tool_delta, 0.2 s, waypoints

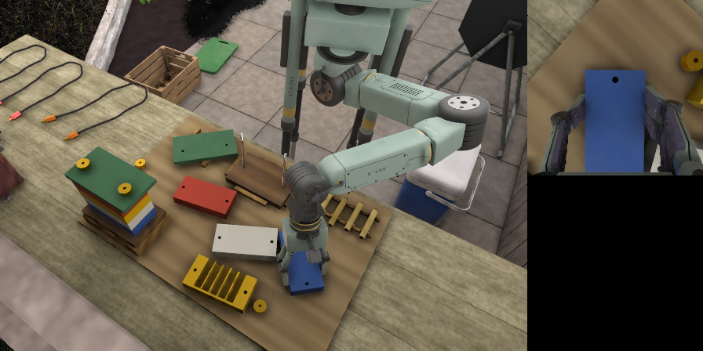R 91 789 331, 4 96 -29, -99 0 -16, 74. Base. Camera 824, 0 80 61, 100 0 0

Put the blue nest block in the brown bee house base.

R502499459500500500491 B500500500
